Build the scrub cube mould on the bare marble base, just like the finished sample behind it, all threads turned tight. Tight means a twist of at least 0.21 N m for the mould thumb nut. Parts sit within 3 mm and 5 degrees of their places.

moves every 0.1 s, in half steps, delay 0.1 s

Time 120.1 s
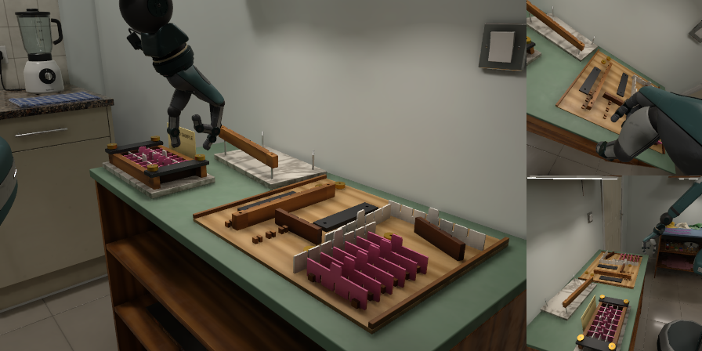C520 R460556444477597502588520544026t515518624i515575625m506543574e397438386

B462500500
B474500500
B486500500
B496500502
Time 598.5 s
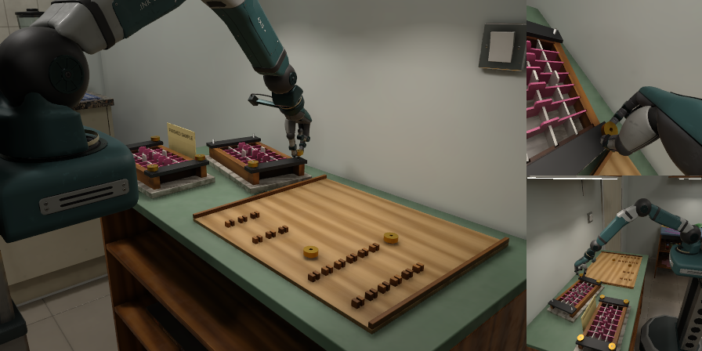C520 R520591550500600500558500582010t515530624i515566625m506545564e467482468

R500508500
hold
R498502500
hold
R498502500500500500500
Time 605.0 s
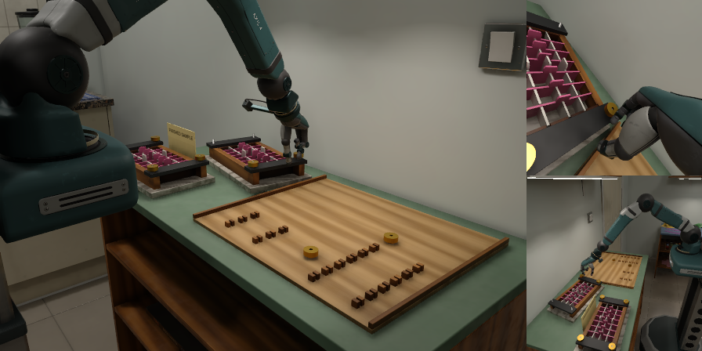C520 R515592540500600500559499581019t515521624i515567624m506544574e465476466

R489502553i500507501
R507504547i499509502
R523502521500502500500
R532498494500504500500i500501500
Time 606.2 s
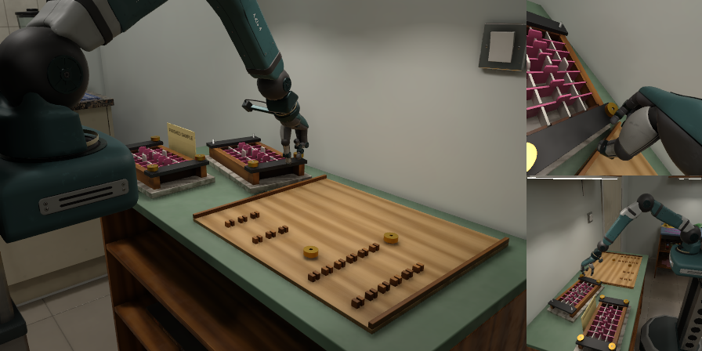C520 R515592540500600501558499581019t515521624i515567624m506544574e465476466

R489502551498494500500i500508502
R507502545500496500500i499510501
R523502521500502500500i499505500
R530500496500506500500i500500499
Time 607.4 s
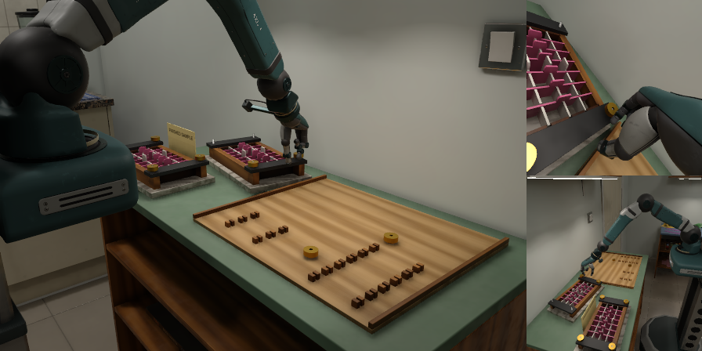C520 R515592540500600500559499581019t515521624i515567625m506544574e465476466

R487502553500494500500i500508501
R505504544500496500500i499510502
R523502519500500500500i499505500
R532498494500504500500i500501500
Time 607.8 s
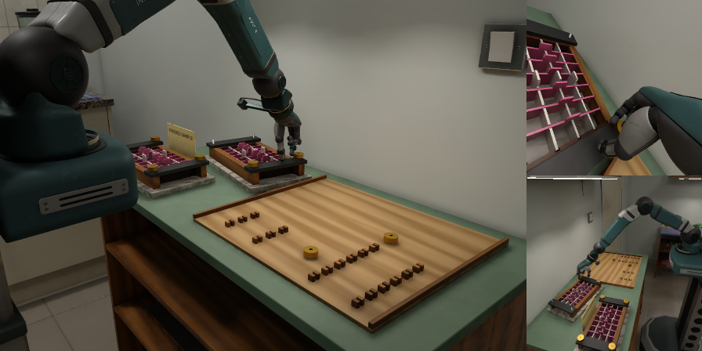C520 R514593550500600500555500583022t515521624i515574626m506544574e465481469

R532498470500508500500i500498500
R527500454500508500500i500498500
R511500447500508500500
R495502452i500490499
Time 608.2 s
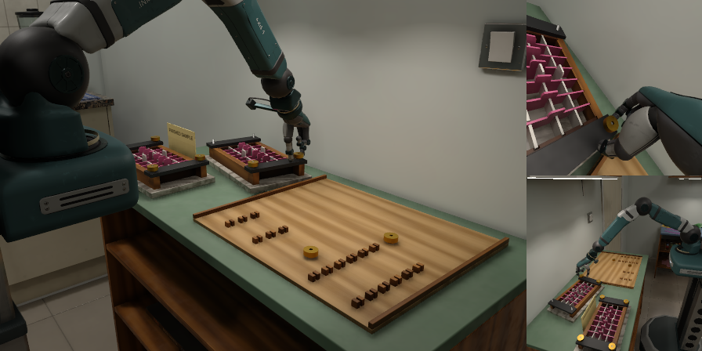C520 R520592545500600500559500581026t515521624i515580626m506544574e467480467

R477500477500500500500i501489499
R466500506500494500500
R466500532500492500500i500499500
R471502548500490500500i500504500
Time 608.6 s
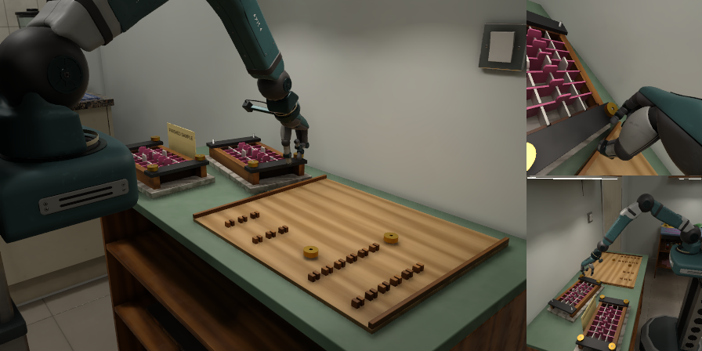C520 R516592540500600501559500580020t515521624i515568625m506544574e466476465

R489502551i500508501
R507502545i500509501
R523502519
R530500494500504500500i500501500
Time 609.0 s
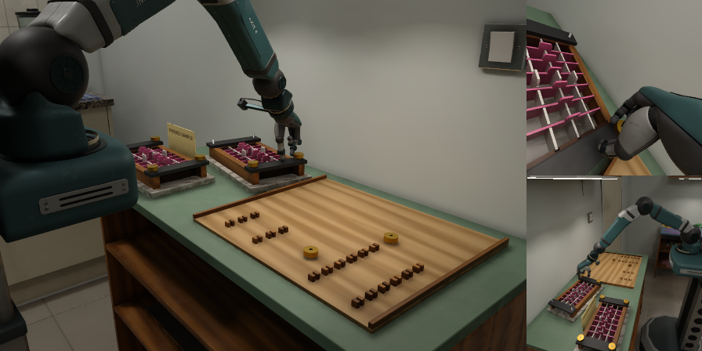C520 R514593550500600500556500583022t515521624i515573625m506544574e465481469

R532498470500508500500i499499500
R527498454500508500500
R511500447500506500500i499494500
R495502452500504500500i500490499
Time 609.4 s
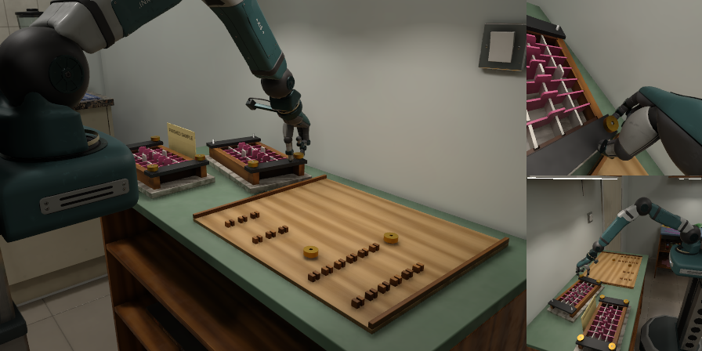C520 R520592544500600500559500580026t515521624i514580626m506544574e468479466

R477500477500500500500i501489499
R466500506500494500500i501495499
R466500532500492500500i501500500
R473502546498492500500i500504501
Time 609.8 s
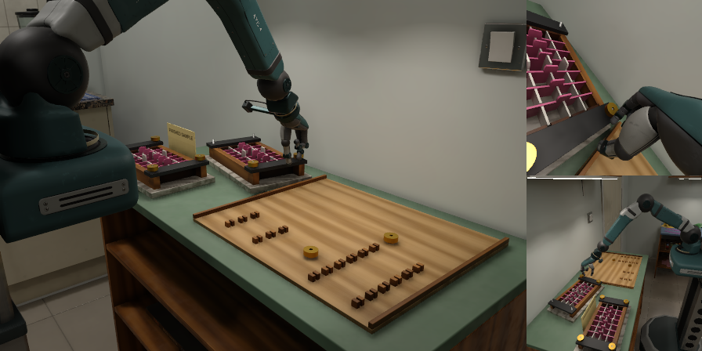C520 R515592541500600501558499581019t515521624i515567624m506544574e465477466

R489502551498494500500i500507502
R505504546500496500500i499509502
R508502527
Ri500501500
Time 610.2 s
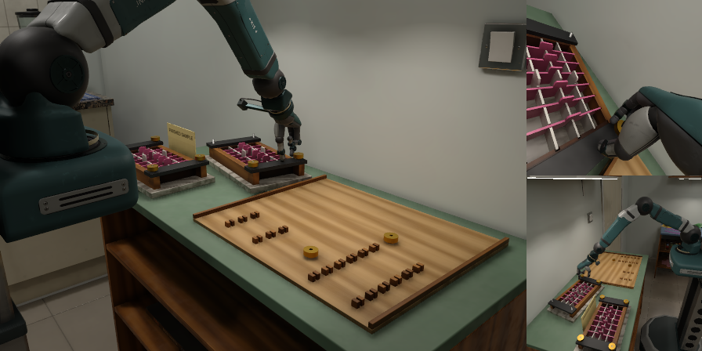C520 R514593550500600500555500583022t515521624i515573626m506544574e465481469

R498498502500500500500i500499499
hold
hold
R516498493500504500500
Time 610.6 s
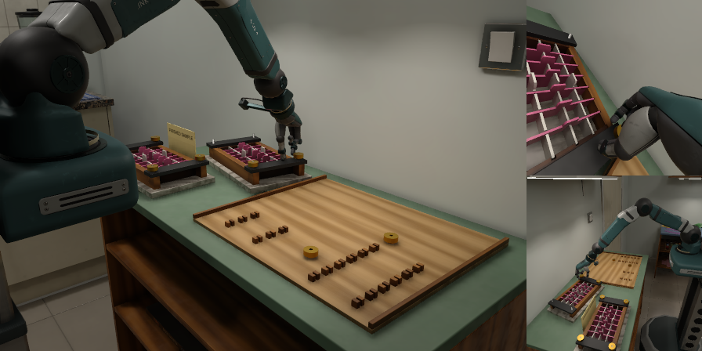C520 R514593550500600500555500583022t515521624i515572625m506544574e465481469

R531496484500506500500
R536498466500508500500
R527500452500508500500
R511500447500506500500i499495500
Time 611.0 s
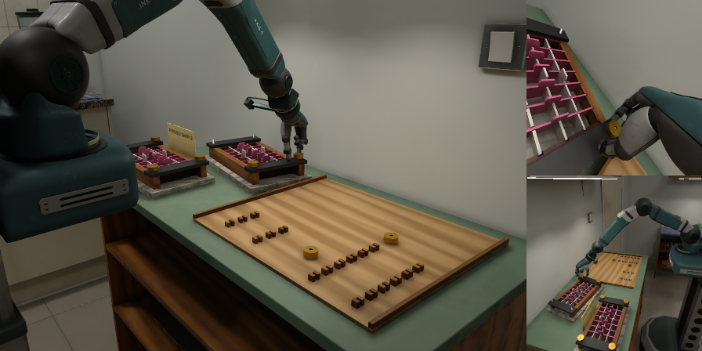C520 R519592546500600500559500581025t515521624i515579626m506544574e467480467

R495500452i500490500
R475500476i501490500
R466502504500496500500
R468502532498492500500i500500499
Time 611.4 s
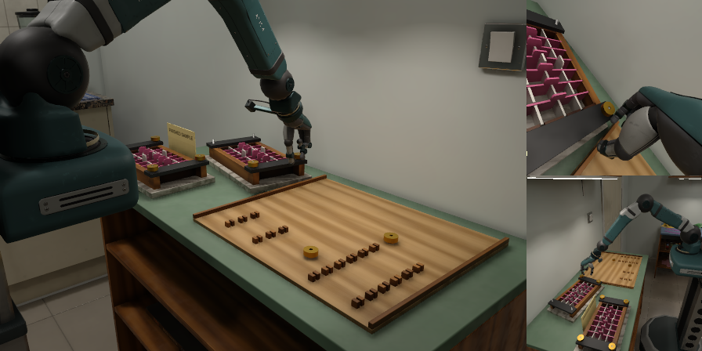C520 R517592539500600501560499580021t515521624i515570626m506544574e466476465

R475500547498490500500i500503500
R489500553i500507501
R505502544i500510502
R523502519500502500500
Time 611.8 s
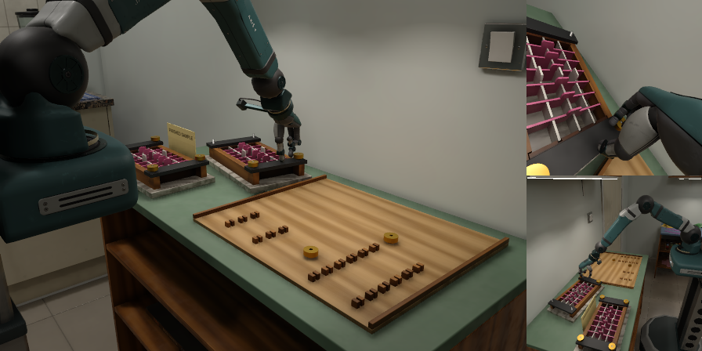C520 R513592548500600500556500583021t515521624i515571625m506544574e465480469

R532500494500506500500i500501500
R532500470500508500500i499498500
R527500454500508500500
R511500447500506500500i499494499
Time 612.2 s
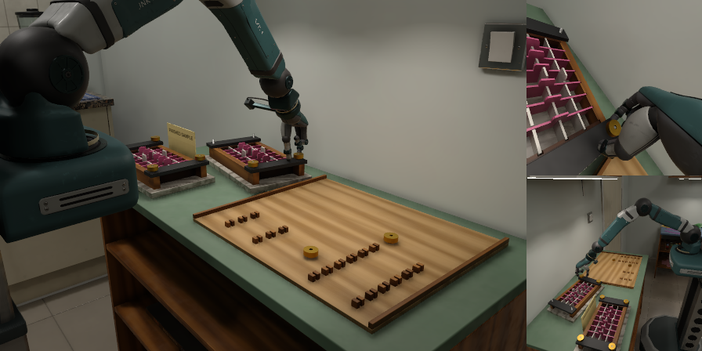C520 R519592546500600500559500581025t515521624i515579626m506544574e467480467

R495500452500504500500i500490499
R475500476500498500500i501490498
R466502506500494500500i501497499
R468502532500492500500i500501500
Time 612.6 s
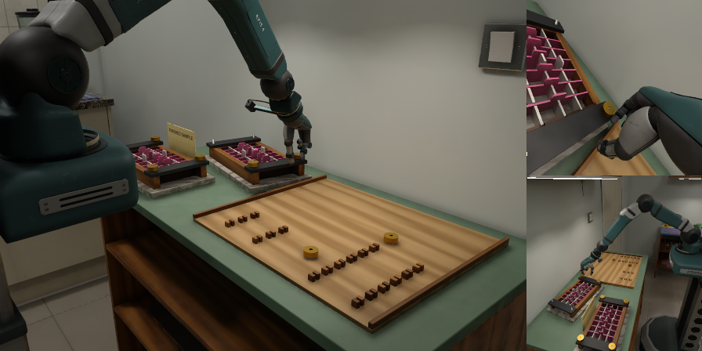C520 R517592539500600500560500580021t515521624i515570625m506544574e466476465

R475500547500492500500i500504501
R489500551500494500500i500507502
R507502545i500509502
R525502520
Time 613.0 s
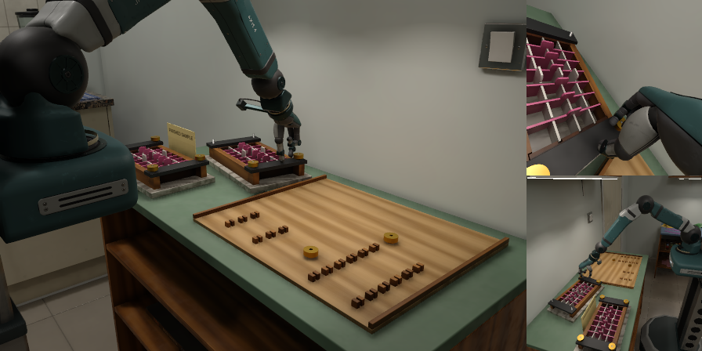C520 R513593548500600500556500583021t515521624i515571625m506544574e465480469

R530500494500504500500i500501500
R530498470500508500500i499499500
R527500454500508500500
R513500447500508500500i499494499
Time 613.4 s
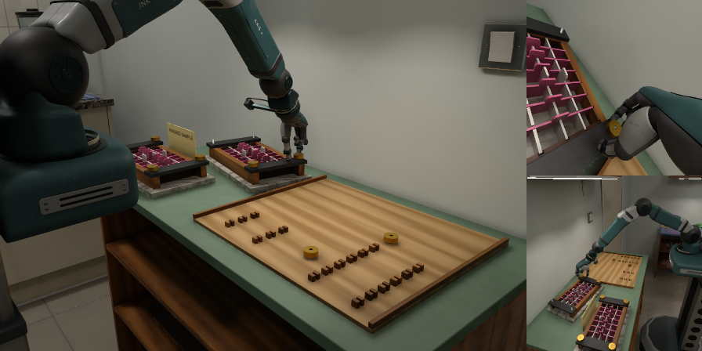C520 R519592547500600500558500581025t515521624i516579626m506544574e467480467

R497502450i500489498
R478500475500500500500i501489498
R466500506498494500500i500497500
R466500532498492500500i500501501
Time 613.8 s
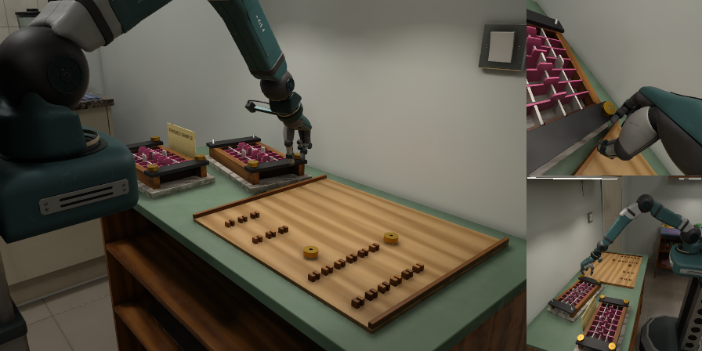C520 R517593539500600501560499580021t515521624i515570625m506544574e466476465

R473500546500492500500
R489502553500494500500i500507501
R507504549i500510501
R528502530i500507501
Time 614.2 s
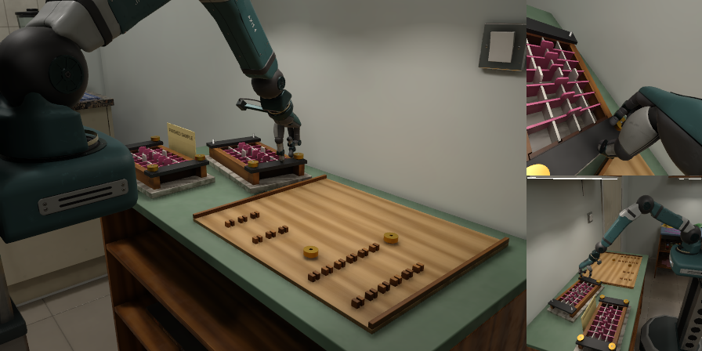C520 R513592547500600500556500583020t515521624i516568625m506544574e465479468

R537500512500504500500i500501500
R532498500
R520498493500502498500i499498500
R510498495496490492500i500499500
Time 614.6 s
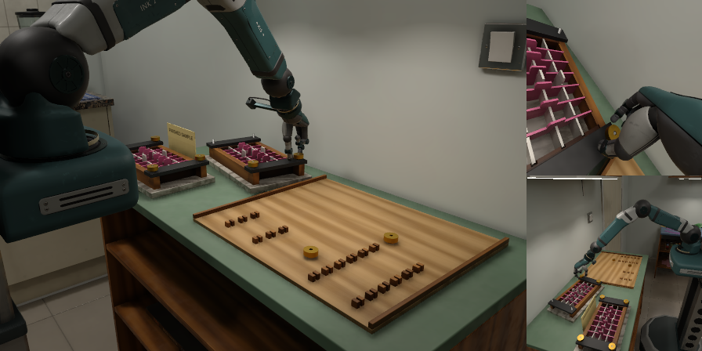C520 R520593550500600500557500582022t515521624i515574625m506544574e467484469

R502498498491478485500i500499500
R498500502489470481500
R496500502489470479500
R496500500491468479500
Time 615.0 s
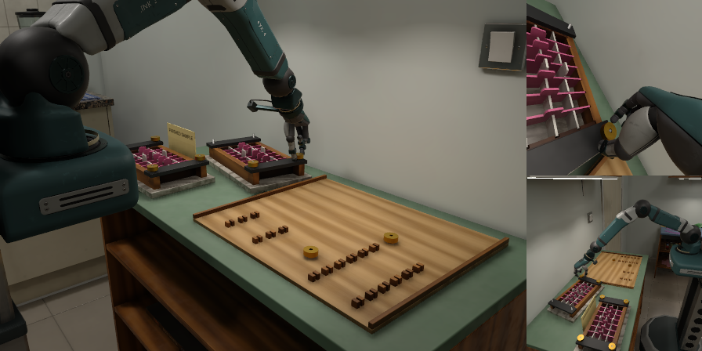C520 R521593550511599495543500590022t515521624i515573626m506544574e467483469

R496500500493470478500
R494502500493470478500
R494504500493472478500
R496504500495472476500
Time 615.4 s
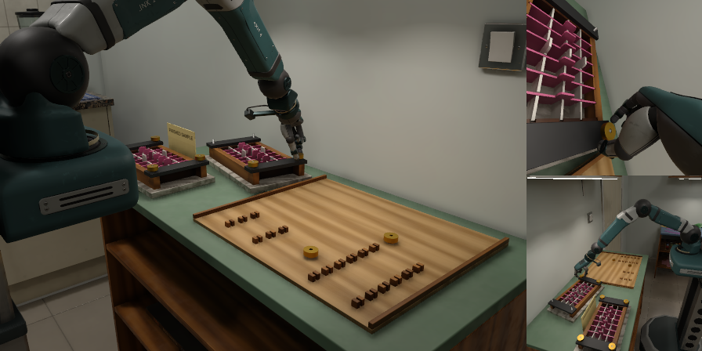C520 R520593550528596494523500597022t515521624i515573626m506544574e466483470

R496504498497474476500
R494502498497476476500
R494502498497478478500
R498502500499486486500
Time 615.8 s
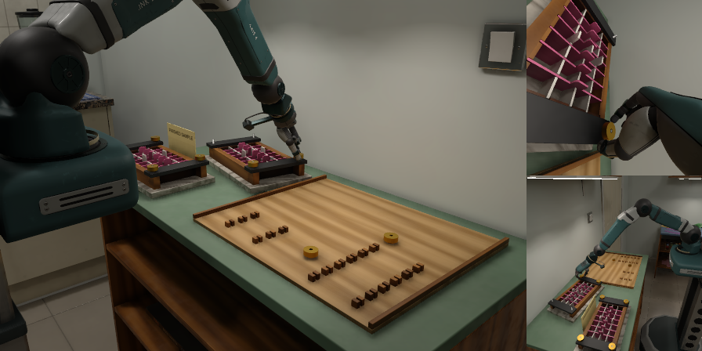C520 R520593550545589498504500600022t515521624i515573626m506544574e465482470

hold
hold
hold
Rt500505500i500494500
hold
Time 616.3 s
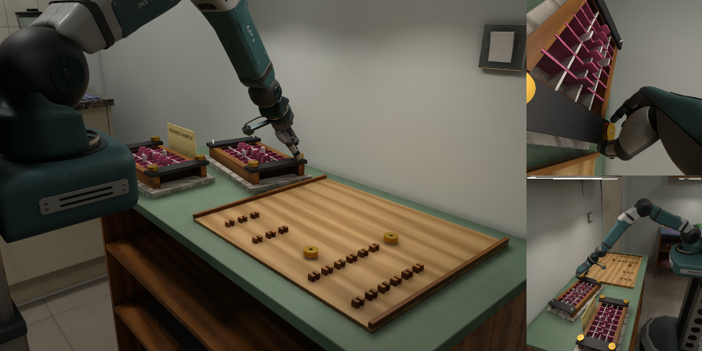C520 R520593550549587500500500600022t515521624i515573626m506544574e465482470

Rt500505500i500494500
Rt500504500i500494500
Rt500504500i500499500
Rt501504499i501494498
Rt501507498i501491497m500500499
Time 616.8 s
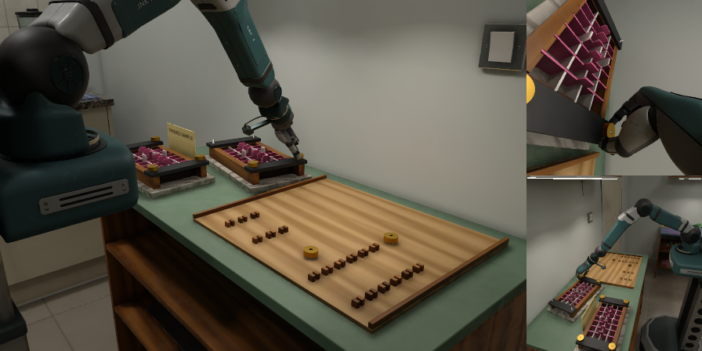C520 R520593550549587500500500600012t515527624i516565625m506544574e464482470

Rt501508498i501490498m500500497
R500500498504500498500
R498500498510500493500t501508498i501492498m500500497
R498500498510500493500t501510497i501490497m500500498
R500500498506500496500t502511497i502489497m500500498
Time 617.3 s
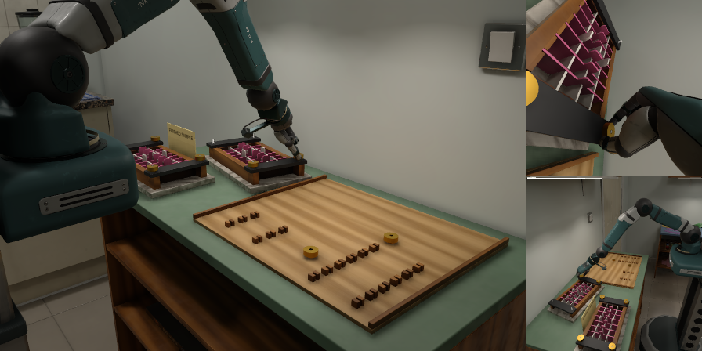C520 R520593550552586504500495600011t514528624i515564625m507544570e464481470

R500500500502500498500t502512497i502488496m500500498
Rt502513497i502487496
Rt502514497i501486496
Rt503515496i502485495m500500499
R500500500
Rt503516495i503483494m500500498
Rt503517495i503482494
Rt502518494i502481493
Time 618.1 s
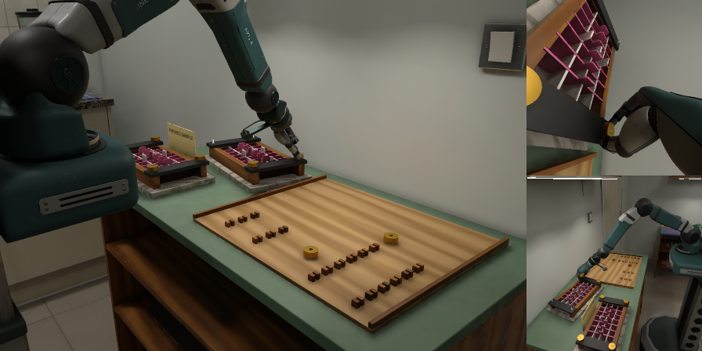C520 R520593550552585505500494600010t515529624i516564625m507544566e464481470

Rt503519494i502480493m500500499
Rt503520494i503479492
R502498500501508510500t504521493i504478492m500500499
R506498502502522526500
R506498502504534536500t503523492i502476490m500500499
R506498500506538538500
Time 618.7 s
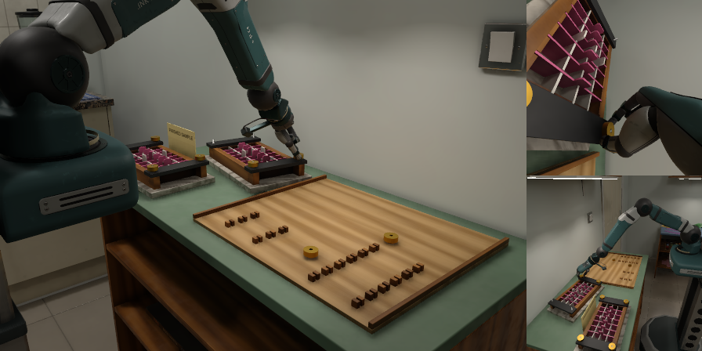C520 R520593550542591501511494599010t514529624i517563625m507544565e465482469

R508498500508538537500t506525491i504475490m500501499
R510496497508538533500t509527491i505475490m500501499
R510498497510538531500t510528490i502474489m500501499
R504500496512538529500
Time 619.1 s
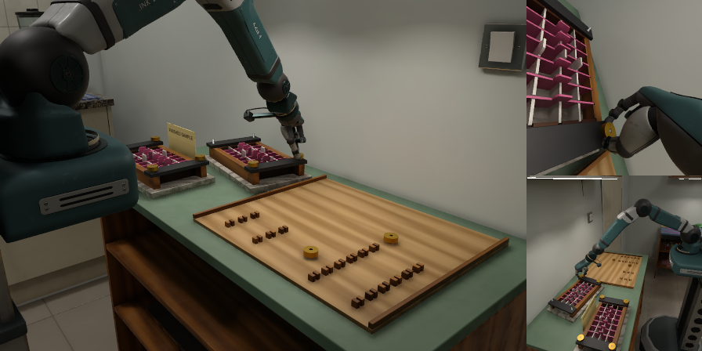C520 R521593550518598498539495592007t513529624i530559624m507545564e467483469

R502500496514538527500t510528489i492475488m500500499
R510500493516538525500t514527490i500474488
R511500491518540525500
R511500489519540523500t517528489i503474489
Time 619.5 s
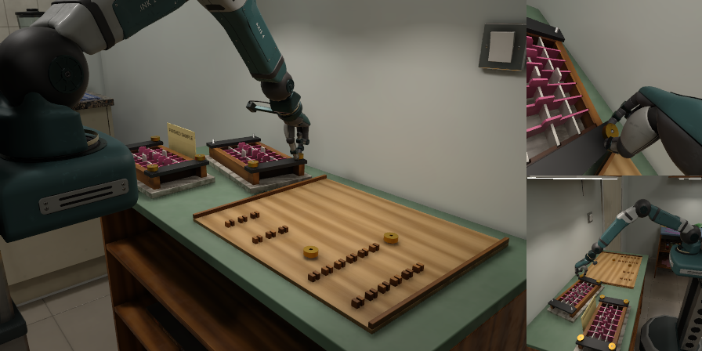C520 R520593550499600506563495578009t508529624i517562625m507545563e468483468

R509502489515532517500
R509502489509518509500
Rt517528489i505475489
hold
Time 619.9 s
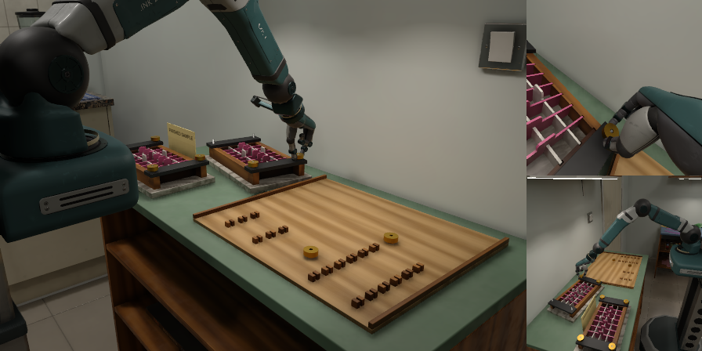C520 R520593550491598516576496565010t509529624i515563625m507545563e468482468

hold
R500500500500500500500
hold
hold
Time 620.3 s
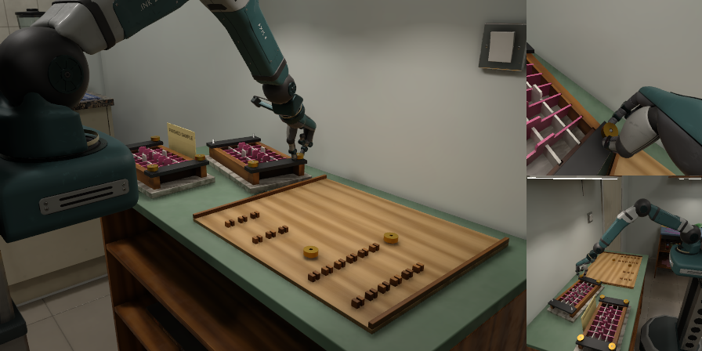C520 R520593550491598516575496566010t511529624i517563625m507545563e468483468

hold
R500500500500500500500t517528489i503474489 B500500500
hold
hold
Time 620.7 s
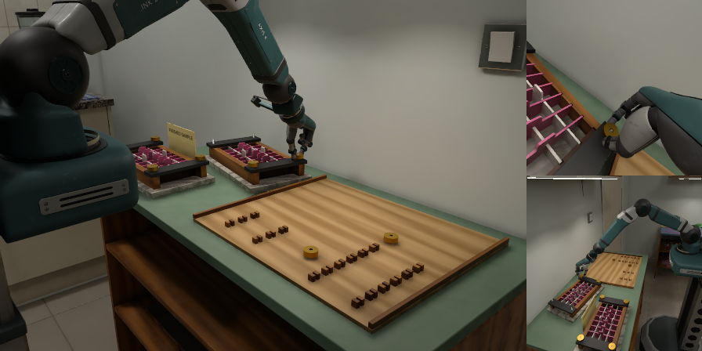C520 R521593550491598516575497566009t512530624i520563626m507545563e468483468

Rt516528489i500472488
hold
R498500504t512523492i499476490
Rt506509498i501490497
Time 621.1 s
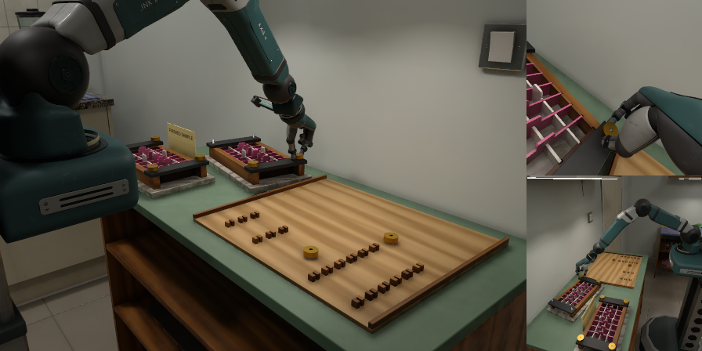C520 R520593550491598516575496566006t522532623i516563625m507545563e468483468

R502500496t492496500i505501500
Rt491489502i505505501
Rt491489501i503507501
R502500496t492487500i500512500m500499505
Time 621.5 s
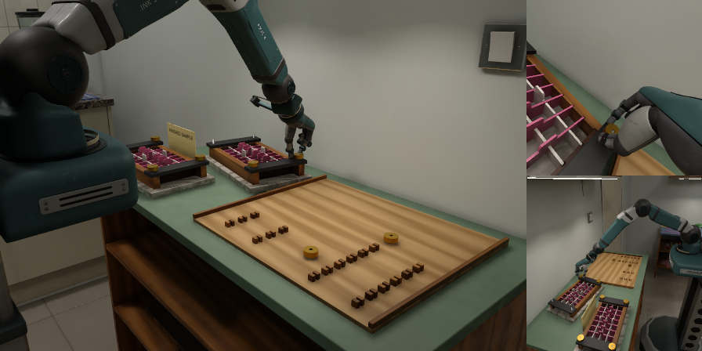C520 R520593550491598516575496566013t517527624i520566626m507545563e468483468

Rt497491500i497508500m500498507
R498500502t499495501m500498508
Rt501499501i496500500m499500506
R500500500
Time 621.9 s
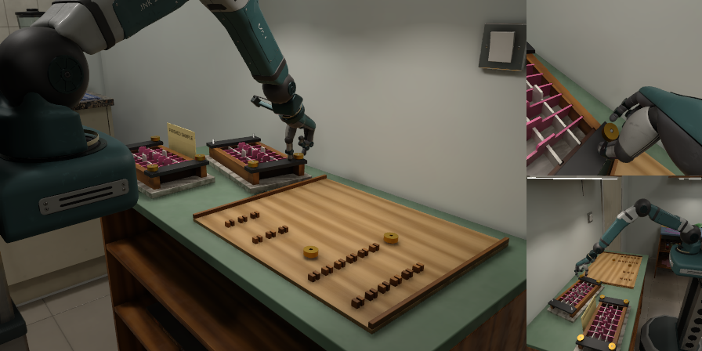C520 R520593550491598516575496566024t514519624i517574626m507543571e468483468

Rt502500500i498500500m500501503
hold
Rm500500501
Rt501500500
Rt501501500
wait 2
R504500496
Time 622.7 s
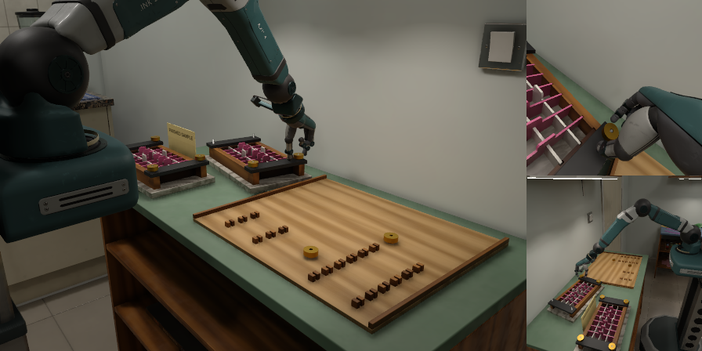C520 R520593550491598516575496566024t515520624i515574626m506544574e468482468

R506498494498498498500
R502498498488484493500
R498498504477468487500
R494498508475458480500t499500500
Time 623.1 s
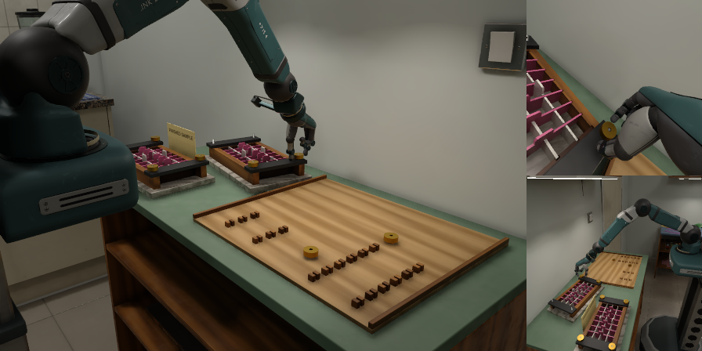C520 R521593549495600507567499574024t516520624i515574626m506544574e468483468

R494498506479456477500
R494498504484456473500
R494500502486456471500
R494500502488456469500
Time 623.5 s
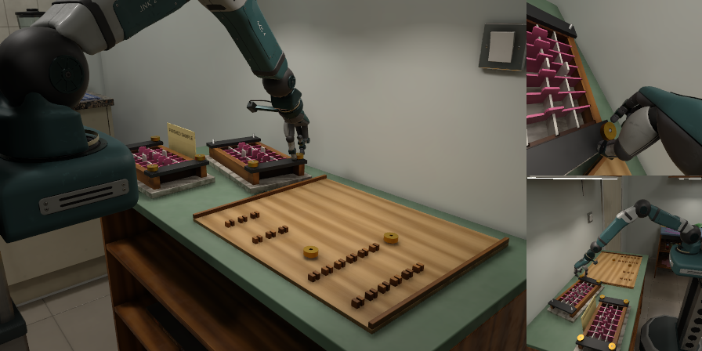C520 R520592550514599495540499592024t515520624i515574626m506544574e467483469

R494502502488456467500
R494502500490456463500
R492504498494458464500
R492504498496468470500
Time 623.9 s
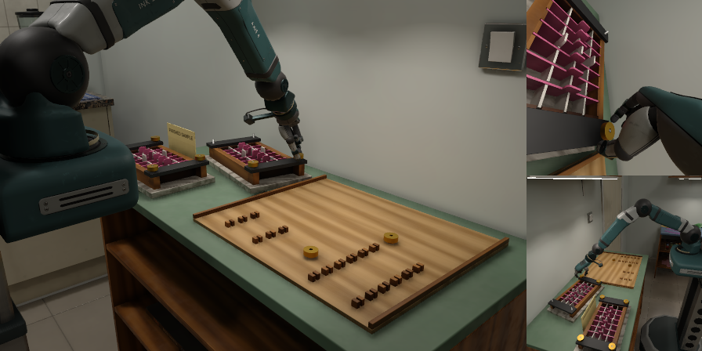C520 R520593550540592496510500600024t515520624i515574626m506544574e465482470

R496504500499480480500
R500502500501490488500
R500500500500496496500
hold
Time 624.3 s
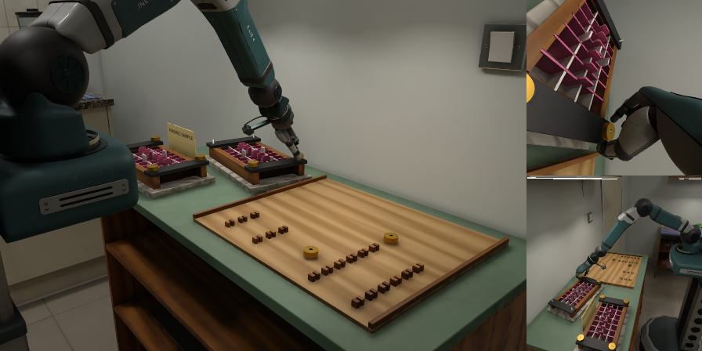C520 R520593550549587500500500600024t515520624i515574626m506544574e464482470

hold
Rt500505500i500494500
hold
Rt500505500i500494500
Rt500504500i500494500
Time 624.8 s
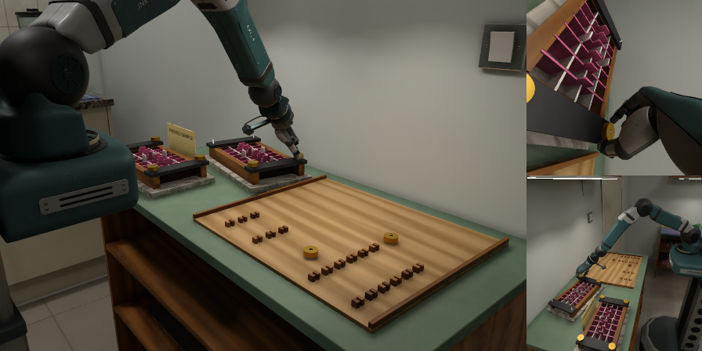C520 R520593550549587500500500600017t515524624i515569626m506544574e464481470

Rt500504500i500494500
Rt500499500i500494500
Rt500506499i500493498
Rt501517495i502483494m500500497
Rt502527490i504475489
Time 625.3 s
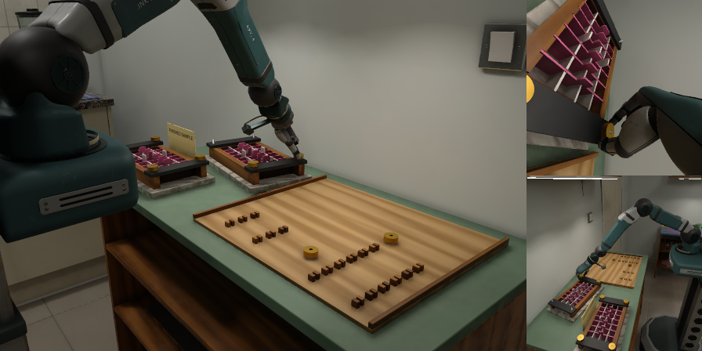C520 R520593550549587500500500600012t515526624i515564626m506544574e464482470

Rt503529490i505473489m500500497
Rt503526491i505475490m500500497
R500500496506500496500t503523493i504478492m500500497
R500500496512500493500t501515496i500486496m500500497
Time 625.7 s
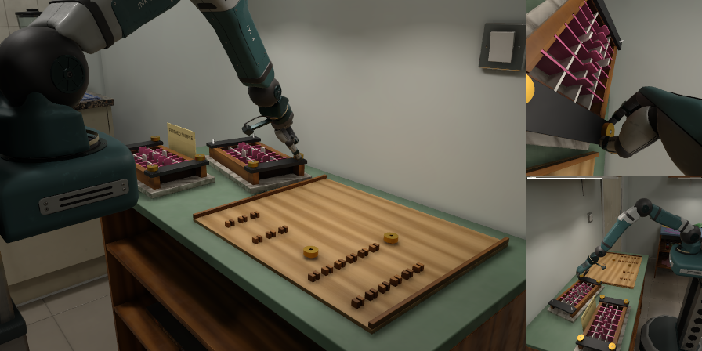C520 R520593550549587501500499600011t516527624i520563625m506544570e464481470

R498504496508500495500t500516495i497485495m500500497
R500500498t502519494i501482493m500500497
Rt504521493i503478492m500500497
Rt504524492i503476490m500500497
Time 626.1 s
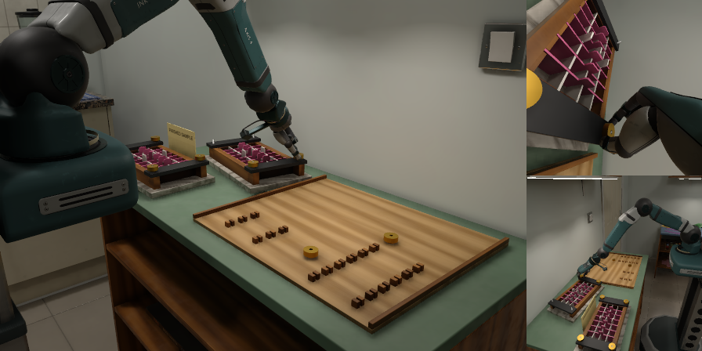C520 R520593550552585505500494600011t514528624i516564626m506544566e464481470

Rt504528490i504472488
Rm500501498
Rt505528490
Rt504525491i503476490
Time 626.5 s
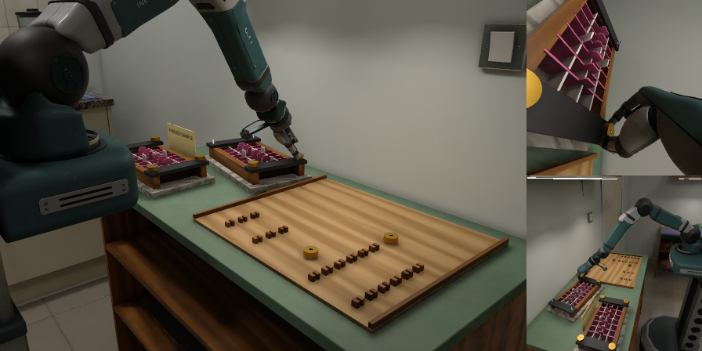C520 R520593550552585505500494600011t515528624i518563626m506545563e464481470

Rt504526491i502474489
Rt503525492i501475490
Rt503526491i499474489
R500502500500502502500t502527490i499472488
